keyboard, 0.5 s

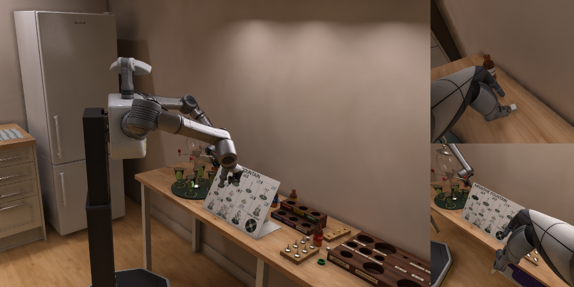R 64 650 1476, -24 95 19, 64 1 76, 20, tips 16 26 122, 17 76 124, 7 47 80, -11 43 71. L 79 923 2352, 49 86 10, 32 -7 -95, 14, tips 15 -29 134, 16 -71 136, 6 -47 80, -11 -44 71. Base. Camera 1782, 1 30 95, 100 -3 0

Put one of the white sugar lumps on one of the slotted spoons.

L> d14 f22 w2 index 1 0 0
